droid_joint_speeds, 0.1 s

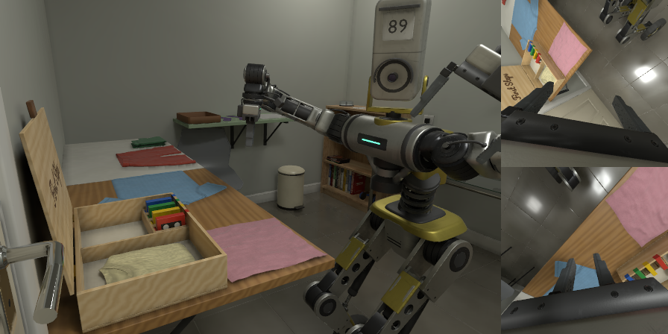R joints 117 51 -88 106 -71 107 -95, 402 -225 219, 7 -4 -100, 47 88 0, 33. L joints 33 108 8 99 -41 101 -121, 295 373 338, 29 -45 -84, -49 69 -54, 110. Torso joints 268. Base. Camera 785 735 423, -36 -89 -27, -93 37 1

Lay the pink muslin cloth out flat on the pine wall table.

[0.00, -0.01, 0.00, 0.00, 0.00, 0.00, 0.01, 0.70, 0.75, -0.81, -0.88, 0.04, -0.38, -0.35, 0.45, 0.00, -0.001, 0.000, 0.000, 0.00]
